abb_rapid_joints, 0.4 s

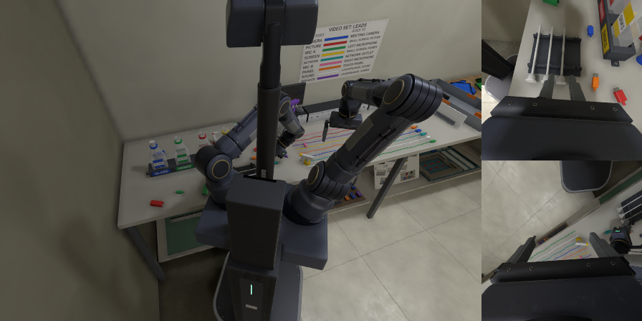R joints -3 -1 1 118 -22 66 13, 332 -252 318, 0 0 -100, 0 100 0, 110. L joints -39 82 -21 72 -15 80 -20, 412 65 70, -36 62 -70, 87 50 0, 28. Torso joints 578. Base. Camera -536 -69 970, 70 20 -69, 24 -97 -3
T_ROB_R: MoveAbsJ [-2.7,-1.1,1.2,118.1,-22.1,66.1,13.4], vmax, fine, tool0;
T_ROB_R: g_MoveTo 110.0;
T_ROB_L: MoveAbsJ [-39.5,81.6,-21.3,72.2,-15.4,80.3,-19.7], vmax, fine, tool0;
T_ROB_L: g_MoveTo 28.5;
Set_torso [578.3];
Set_base [0.0,0.0,0.0];

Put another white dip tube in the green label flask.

T_ROB_L: MoveAbsJ [-39.2,82.0,-21.2,72.2,-15.4,79.5,-19.6], vmax, fine, tool0;
